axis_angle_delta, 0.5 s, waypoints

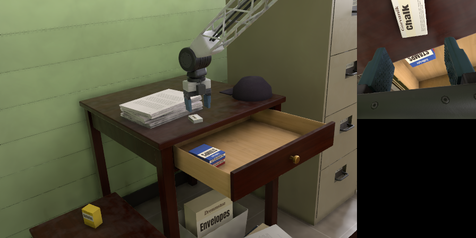R 648 795 195, 0 0 -100, 50 -87 0, 68. Camera -573 668 607, 92 16 -35, 14 -99 -8

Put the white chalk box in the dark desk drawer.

position: 2.6 1.6 -3.4; rotation: 0.10 -0.14 0.99 0.4
